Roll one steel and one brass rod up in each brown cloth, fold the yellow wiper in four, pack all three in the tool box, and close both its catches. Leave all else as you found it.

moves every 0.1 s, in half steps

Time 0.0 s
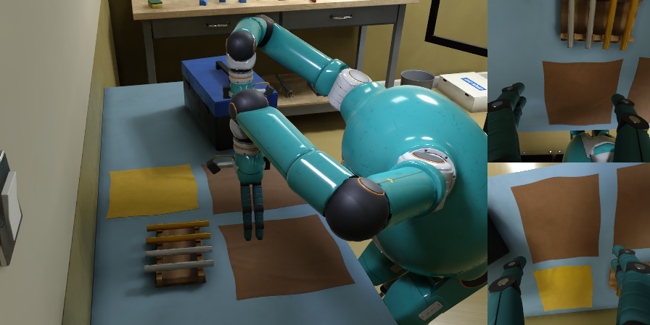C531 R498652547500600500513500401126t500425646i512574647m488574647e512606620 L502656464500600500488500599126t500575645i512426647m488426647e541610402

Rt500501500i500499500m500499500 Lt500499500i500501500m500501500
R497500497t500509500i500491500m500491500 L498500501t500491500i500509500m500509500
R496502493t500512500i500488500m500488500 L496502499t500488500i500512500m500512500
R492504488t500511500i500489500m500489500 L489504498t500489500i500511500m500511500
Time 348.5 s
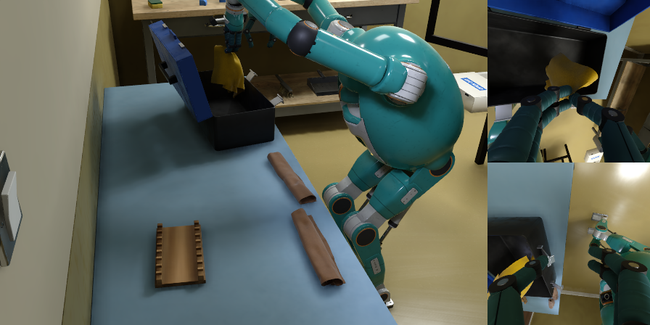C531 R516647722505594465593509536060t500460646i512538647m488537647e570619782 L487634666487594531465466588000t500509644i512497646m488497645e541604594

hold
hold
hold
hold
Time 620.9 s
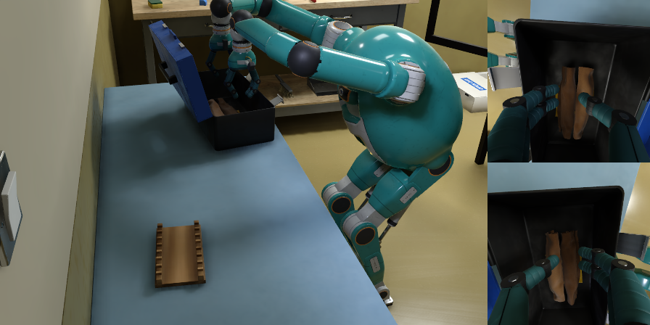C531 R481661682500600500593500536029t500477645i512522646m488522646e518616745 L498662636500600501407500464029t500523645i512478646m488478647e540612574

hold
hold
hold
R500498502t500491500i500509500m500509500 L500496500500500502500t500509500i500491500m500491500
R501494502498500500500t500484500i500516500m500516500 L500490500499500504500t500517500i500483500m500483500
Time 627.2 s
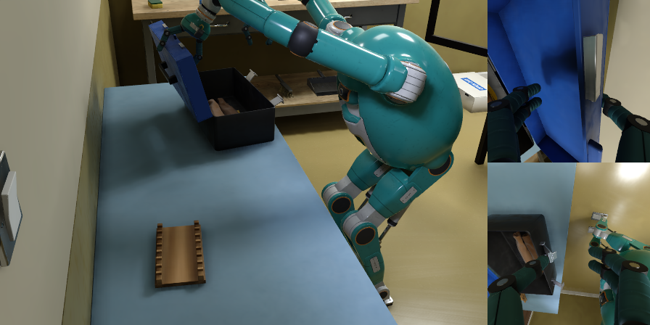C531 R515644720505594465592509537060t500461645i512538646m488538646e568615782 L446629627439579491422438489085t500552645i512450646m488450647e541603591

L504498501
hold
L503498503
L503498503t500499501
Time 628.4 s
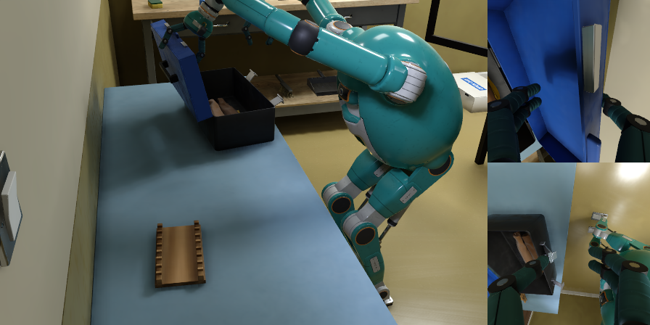C531 R515644720505594465592509537060t500461645i512538646m488538646e568615782 L448627630439579491422438489086t500553646i512450646m488450647e541602591

L514494528
L514494528
L514494528
L514494528
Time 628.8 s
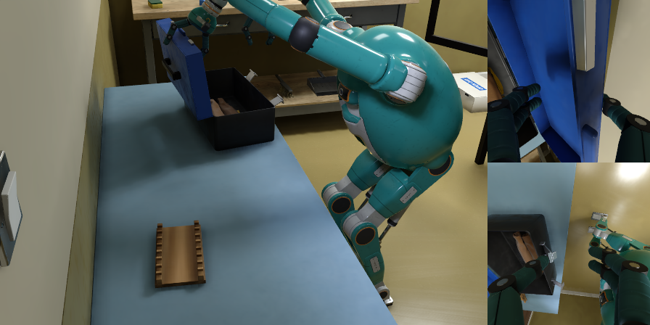C531 R515644720505594465592509537060t500461645i512538646m488538646e568615782 L451626635439578491422438489084t500552646i512450646m488450647e542601594

L514496528500498500500t500497500
L512496528
L512496526
L514496526499498498500
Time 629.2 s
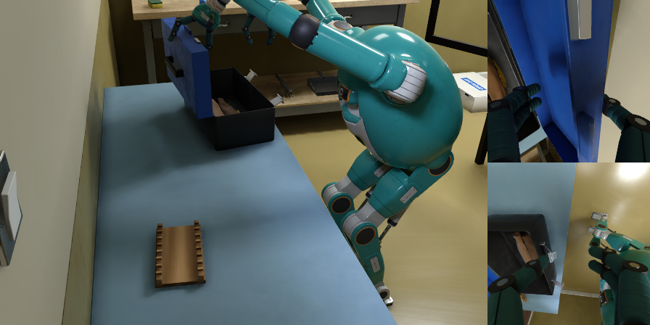C531 R515644720505594465592509537060t500461645i512538646m488538646e568615782 L453625641439579491422438488084t500551645i512450646m488450647e542600598

L514498524
R500500502 L515498522500498500500
L517498521500498500500
L520498518t500498500
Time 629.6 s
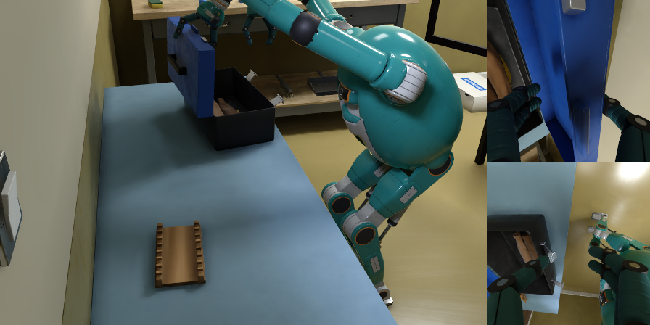C531 R515644720505594465592509537060t500461645i512538646m488538646e568615782 L457624645439579490422439486084t500551645i512450646m488450647e543599601

L523496514
L524496510500498498500t500499500
L524496510
L523496508
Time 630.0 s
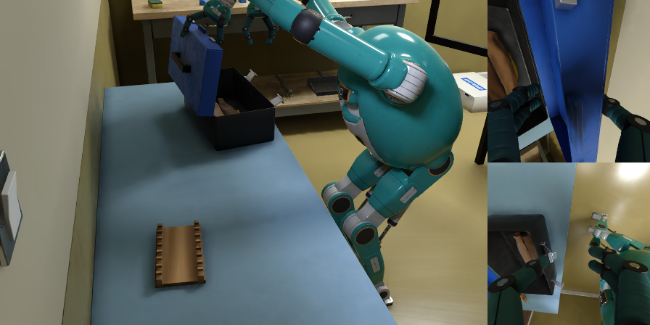C531 R515644721505594465592509537060t500461645i512538646m488538646e568615782 L462623648440579489422439486083t500550645i512450646m488450647e544597600

L521494507t500501500
L515496506500498498500
L509498504
L505500503
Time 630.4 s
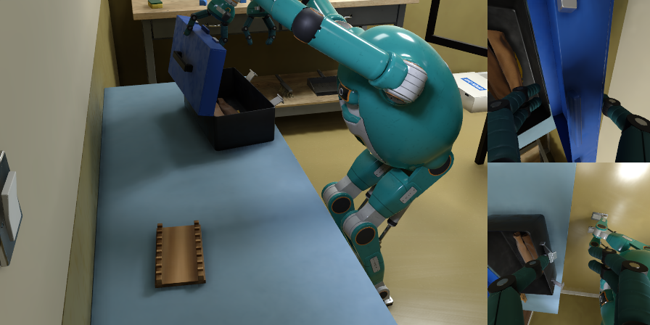C531 R515644721505594465592509537060t500461645i512538646m488538646e568615782 L465622649441580489422440485084t500551645i512450646m488450647e545596599

hold
hold
hold
L504500501t500501501
L508500502
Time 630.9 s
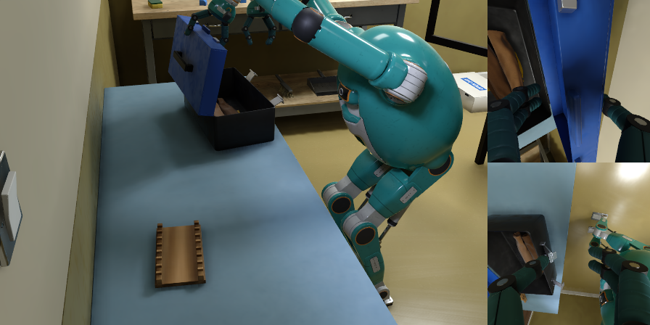C531 R515644721505594465592509537060t500461645i512538646m488538646e568615782 L466622649441580489422440485085t500552646i512450646m488450647e545596599

L512500503
L515500506500498502500t500499500
L521502507e507486496
L525502508e508486494
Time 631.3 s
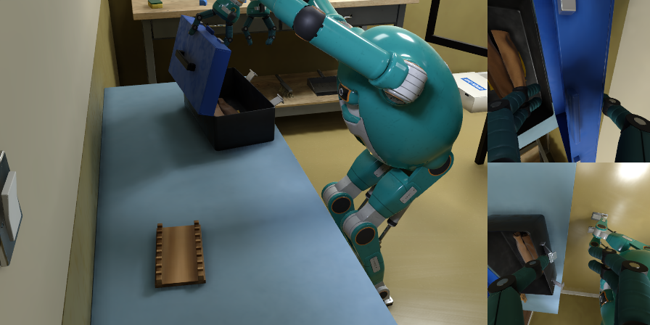C531 R515644721505594465592509537060t500461645i512538646m488538646e568615782 L469622650440579488422439484085t500552646i512450646m488450647e545594598

L528502511500498502500
L532502512
L534502513500498502500
L534504513500498502500
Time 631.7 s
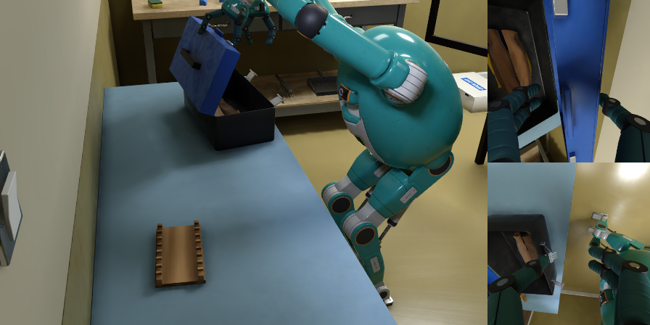C531 R515644721505594465592509537060t500461645i512538646m488538646e568615782 L475623653439578487423438483085t500552646i512450646m488450647e547592596

L534504513
L532504512500498502500
L532504512499498504500
L532506512
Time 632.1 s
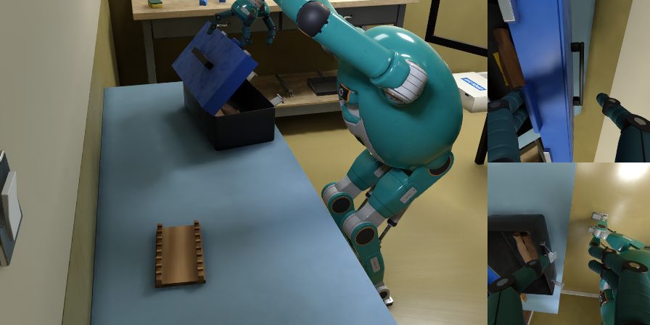C531 R515644721505594465592509537060t500461645i512538646m488538646e568615782 L483624656437576486425436483085t500552646i512448646m488450647e548591596

L532510512500498502500
L530514512
L526518511498498501500i500502500
L525522508498496501500i500502501
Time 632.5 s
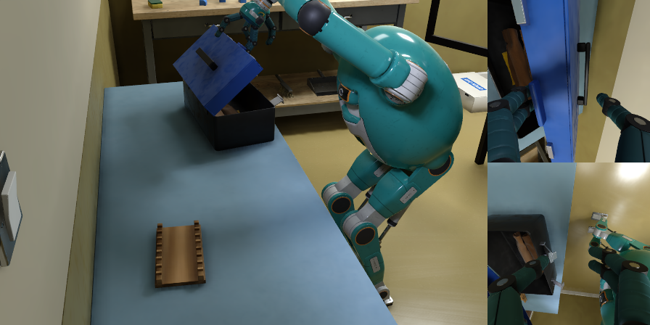C531 R515644720505594465592509537060t500461645i512538646m488538646e568615782 L489627658436575484427434482086t500552646i512448646m488449647e548590596

L527524509500496502500
L525524508500496502500i500503501
L523526508500496502500
L521528507500494502500i500503500
